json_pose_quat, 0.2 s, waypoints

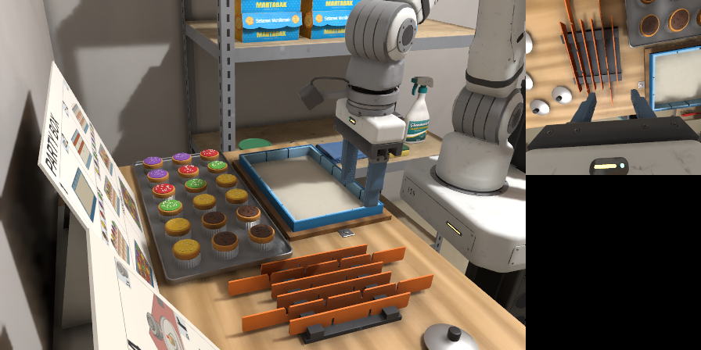R 461 214 936, -1 0 -100, 3 -100 0, 61. Base. Camera 760 723 1250, -25 -85 -46, -96 27 2
{"arm": {"position": [0.461, 0.214, 0.936], "rotation": [0.002, 1.000, 0.014, -0.004], "gripper": 0.061}, "base": [0.000, 0.000, 0.000]}

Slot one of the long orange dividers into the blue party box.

{"arm": {"position": [0.484, 0.224, 0.886], "rotation": [0.003, 1.000, 0.021, 0.000], "gripper": 0.025}, "base": [0.000, 0.000, 0.001]}
